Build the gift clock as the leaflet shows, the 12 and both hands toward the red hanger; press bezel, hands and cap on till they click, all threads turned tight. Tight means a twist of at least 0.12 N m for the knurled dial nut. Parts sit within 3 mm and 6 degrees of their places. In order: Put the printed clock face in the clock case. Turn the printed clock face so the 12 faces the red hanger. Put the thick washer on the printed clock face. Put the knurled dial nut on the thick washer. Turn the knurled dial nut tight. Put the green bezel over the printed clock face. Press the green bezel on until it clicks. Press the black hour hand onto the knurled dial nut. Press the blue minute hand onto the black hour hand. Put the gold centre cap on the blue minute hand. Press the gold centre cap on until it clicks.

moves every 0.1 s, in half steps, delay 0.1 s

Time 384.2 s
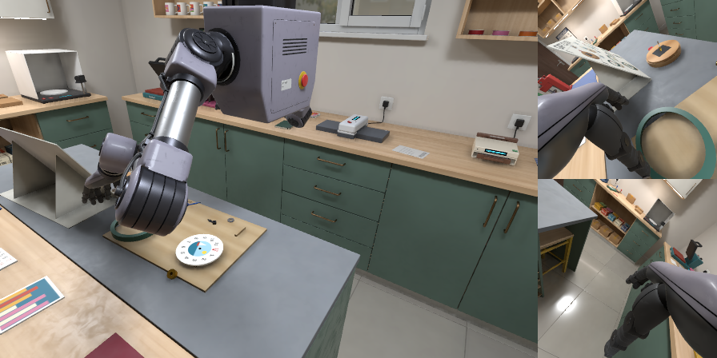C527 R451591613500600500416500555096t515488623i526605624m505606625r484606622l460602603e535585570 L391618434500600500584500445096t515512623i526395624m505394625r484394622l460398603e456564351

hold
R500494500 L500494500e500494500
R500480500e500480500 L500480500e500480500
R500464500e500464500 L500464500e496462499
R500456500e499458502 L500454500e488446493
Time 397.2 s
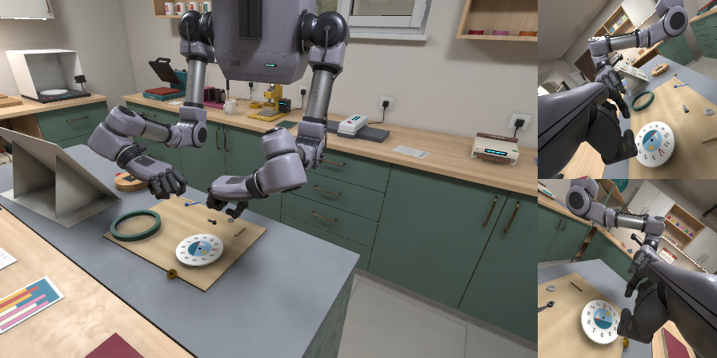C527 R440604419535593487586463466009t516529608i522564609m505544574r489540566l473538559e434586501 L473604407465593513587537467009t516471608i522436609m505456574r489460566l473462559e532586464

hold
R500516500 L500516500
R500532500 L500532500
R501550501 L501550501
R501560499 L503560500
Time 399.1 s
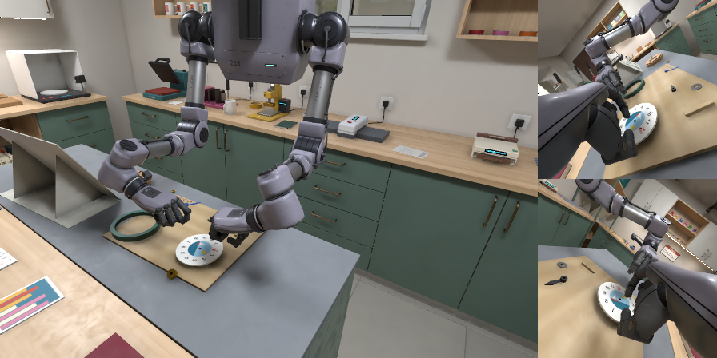C527 R441626418535593487586462467009t516529608i522564609m505544574r489540566l473538559e435586502 L473626406465593513587537467009t516471608i522436609m505456574r489460566l473462559e533586465

R506540486 L486540494
R506544489 L487542495
R507540493 L490540501
R514528495 L487528507
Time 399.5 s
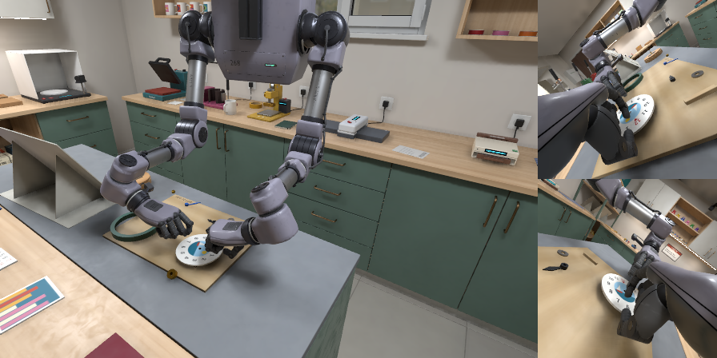C527 R442634416536593487587462467009t516529608i522564609m505544574r489540566l473538559e435585498 L470634405465593514587537467009t516471608i522436609m505456574r489460566l473462559e530585462

R519514493 L481514507
R517506495 L483506505
R510500496 L489502503
L494500503t500499500
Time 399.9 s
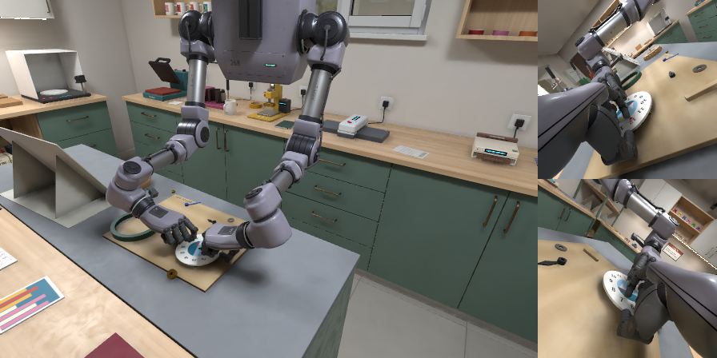C527 R445638415535593487587463467011t515528608i522564609m505544574r489540566l473538559e437584497 L467638406466593513587537467011t515472608i522436609m505456574r489460566l473462559e528585462

hold
Rt500502500
Lt500497500
Rt500503500 L497496500
R503488500 L497486500t500496500
R503472500t500504499 L497474503
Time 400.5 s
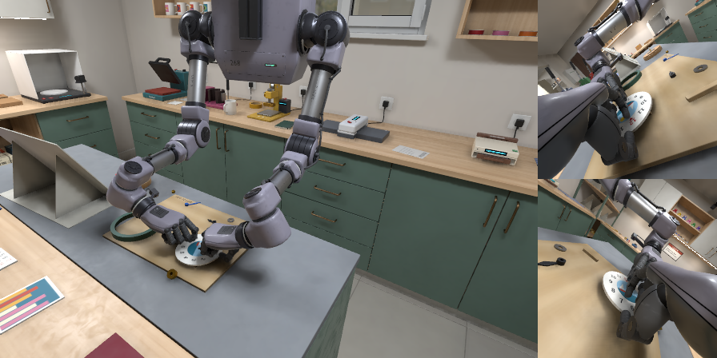C527 R445638415535593487587463467012t515527609i522564609m505544574r489540566l473538559e438585497 L467638406466593513587537467012t515473609i522436609m505456574r489460566l473462559e527585463

R504458502t501505499 L498458507t501495499
R507446507 L500446511
R512442524 L506444527t501495499
R516444540t501506499 L512444541
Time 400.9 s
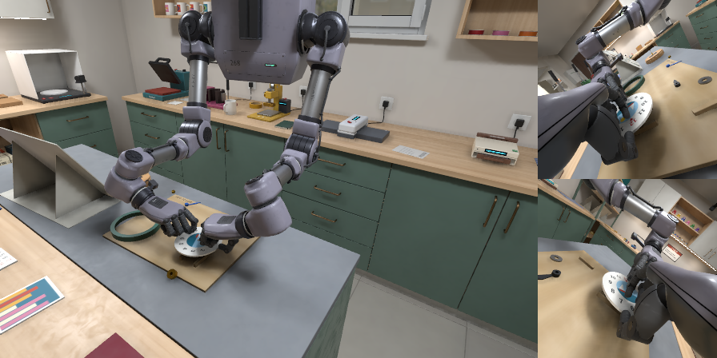C527 R446629415535593487587463467012t515527609i522564609m505544574r489540566l473538559e439585499 L467629407466593513587537467012t515473609i522436609m505456574r489460566l473462559e527586465

R519454543 L513454546t501494498
R516462537t500506498 L509462538
R513472526t500506498 L505472528t501494498
R511482517 L504482521t501494498
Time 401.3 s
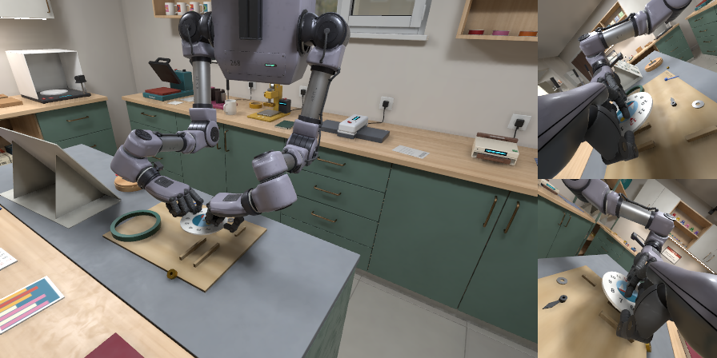C527 R448620423535593487587463467011t516528609i522564609m505544574r489540566l473538559e444588507 L470620415466593513587537467011t515473609i522436609m505456574r489460566l473462559e529588475

R508490509t501506498 L500490511t501493498
L497496506
Rt501507498
hold
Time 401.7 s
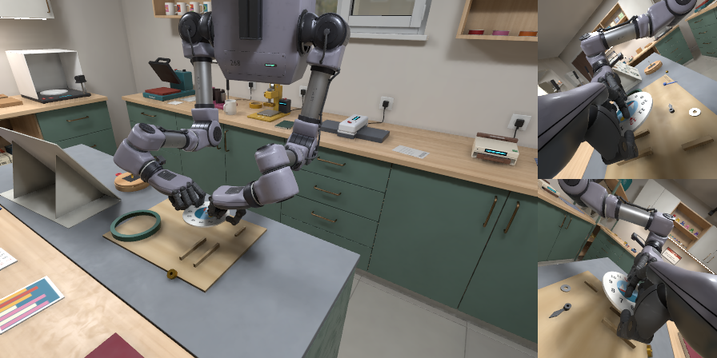C527 R449617426535593487587463467011t515528608i522564609m505544574r489540566l473538559e446588509 L471617418466593513587537467011t516472608i522436609m505456574r489460566l473462559e529588477

hold
B500499499
B500498497
Lt500493498 B499496494
Rt501508498 B498495492
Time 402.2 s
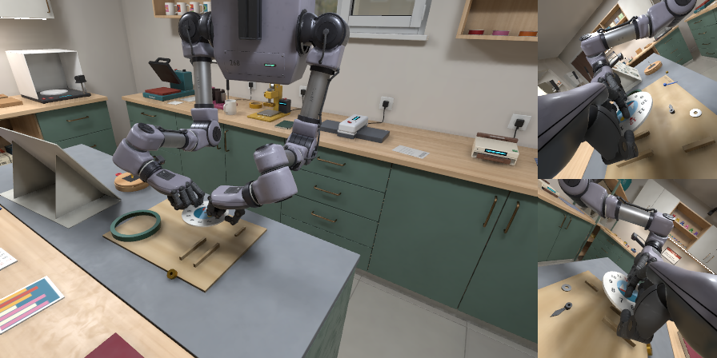C527 R448617427535593487587463467011t515528608i522564609m505544574r489540566l473538559e445588509 L470617418466593513587537466011t516472608i522436609m505456574r489460566l473462559e528588477

Lt500492499 B498493491
B498492490
B498491488
B498491487
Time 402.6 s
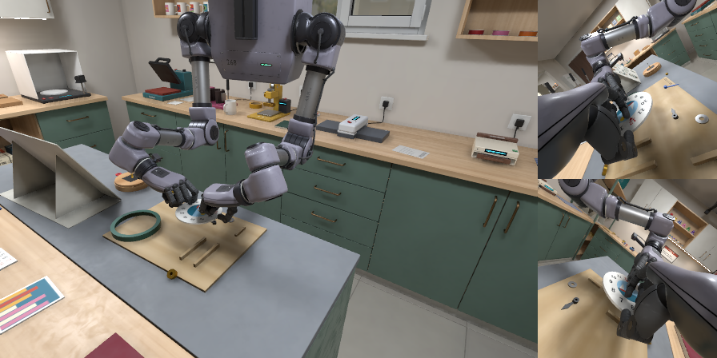C527 R444617430535593486586463464010t516528608i522564609m505544574r489540566l473538559e442588512 L465617421466593514586537464010t515472609i522436609m505456574r489460566l473462559e525588478

B498491487
R506498497499502499500 B498490487
Lt502492497 B498490487
R504500498500500500500t501509498 B497491487
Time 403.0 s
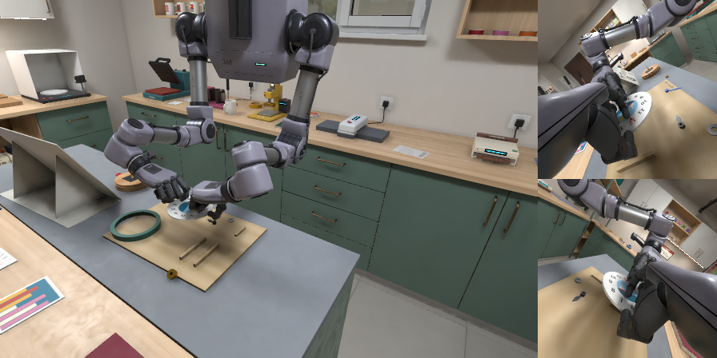C527 R436617435534593484584462460010t516528608i522564609m505544574r489540566l473538559e439588517 L457617425467593516584537460010t515472609i522436609m505456574r489460566l473462559e520588479

B498492488
B498493490
B499494492
B499495494
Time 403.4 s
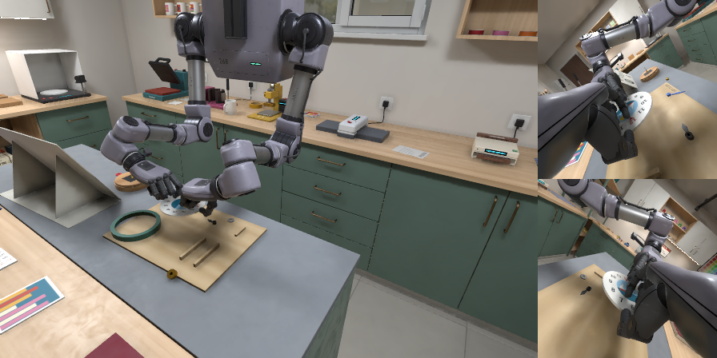C527 R430617439533593483582463457010t516529608i522564609m505544574r489540566l473538559e436588521 L451617428467593517583537457010t516471608i522436609m505456574r489460566l473462559e515588481

B499497496
Rt500508498
hold
B500498498
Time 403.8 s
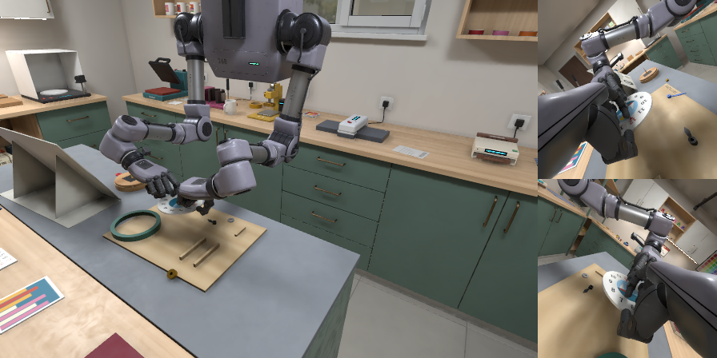C527 R428617441533593483582463456010t515529608i522564609m505544574r489540566l473538559e435588523 L449617430468593517582537457010t516471608i522436609m505456574r489460566l473462559e514588481

B499497496
Rt501508498 B499496494
B499494492
Rt502508498 B498493491
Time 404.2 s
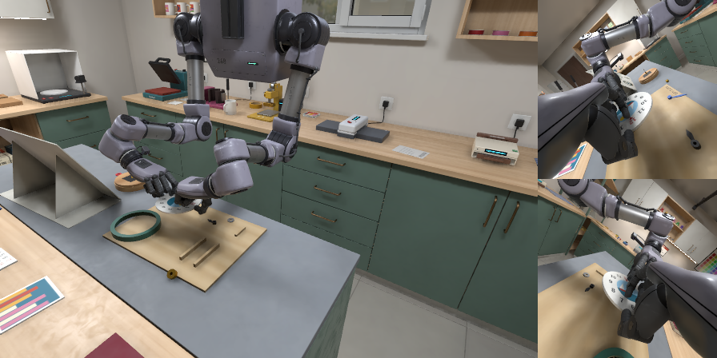C527 R427617442533593482581463456010t515529608i522564609m505544574r489540566l473538559e434588524 L447617431468593518582537456010t516471608i522436609m505456574r489460566l473462559e512588482

B498492489
B498491488
B498491488
B498491488
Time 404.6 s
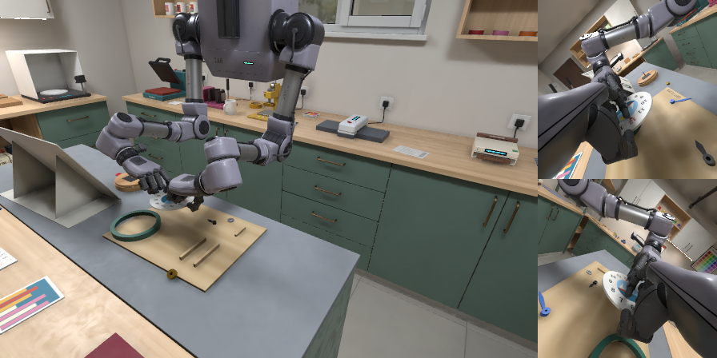C527 R420617447532593481580463453010t516529609i522564609m505544574r489540566l473538559e431588529 L440617435468593519580537453010t516471608i522436609m505456574r489460566l473462559e508588483

B497490487
B497490486
B498490486
B498491487
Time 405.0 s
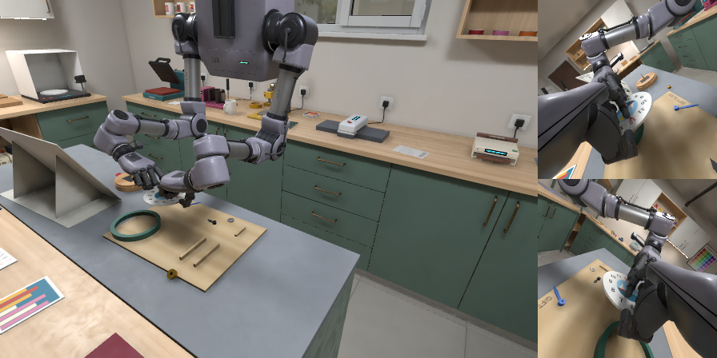C527 R414617453531593480578463449010t516529609i522564609m505544574r489540566l473538559e428588534 L434617440469593520578537449010t516471608i522436609m505456574r489460566l473462559e503588485

B498491488
Lt500493498 B498492489
B498493490
B498494491
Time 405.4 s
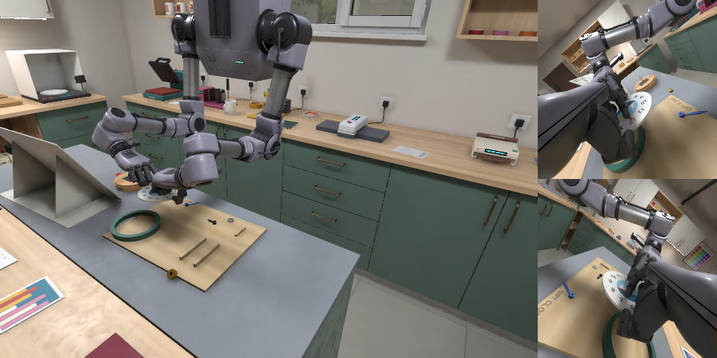C527 R408617458531593479576463447010t516529609i522564609m505544574r489540566l473538559e425588539 L428617445470593521576537447010t515471608i522436609m505456574r489460566l473462559e499588487

B499495493
B499496495
B500497497
Rt500508498 Lt501493498
